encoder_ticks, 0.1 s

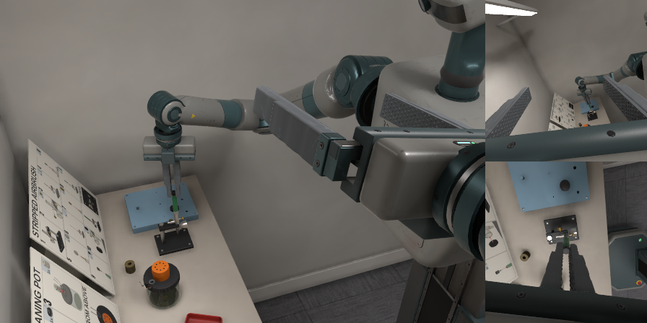R joints 11 52 0 115 -122 115 129, 455 -488 190, 0 0 -100, -95 31 -1, 11. L joints 102 71 -50 106 -23 65 -42, 418 240 842, 7 -98 -16, -97 -3 -24, 128. Torso joints 841. Base. Camera 630 604 1078, -26 -77 -59, -95 32 0
2169,2636,2050,3357,660,3357,3520,11,3206,2856,1481,3259,1782,2793,1573,128,841,0,0,2048

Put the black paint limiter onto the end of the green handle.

2172,2670,2017,3357,688,3322,3658,26,3206,2857,1481,3260,1782,2793,1573,128,842,0,0,2048
